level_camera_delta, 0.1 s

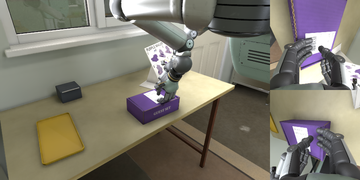R 147 444 893, -43 87 -22, 71 48 50, 8, tips 0 -14 145, 23 12 147, 0 12 147, -23 11 146. L 124 447 790, -28 87 41, -47 -50 73, 16, tips 0 18 145, 23 -15 146, 0 -15 146, -23 -15 146. Base. Camera 544, -1 46 89, 100 2 0

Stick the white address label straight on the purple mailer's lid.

R501505500500500500506t500500500i500500500m500506503r500517505 L500503497499500500511t500499499i500491503m500489503r500487503
